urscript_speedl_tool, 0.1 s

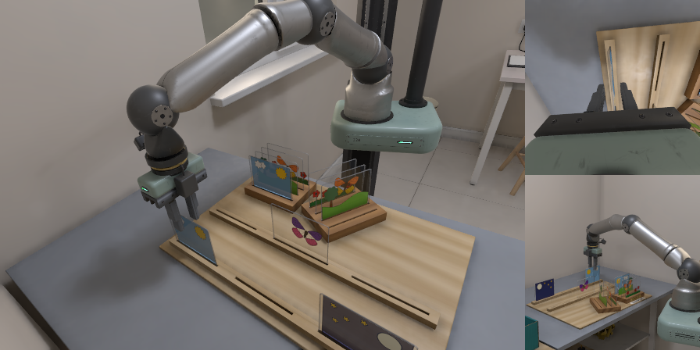R -183 376 442, 0 100 0, 61 0 79, 28. Base. Camera 493, -5 54 84, 100 9 0

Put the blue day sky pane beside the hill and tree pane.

speedl(in_tool([0.000, -0.001, 0.029, 0.00, 0.00, 0.00]), a=5)
rq_move(189)
set_base([0.000, 0.000, 0.00])
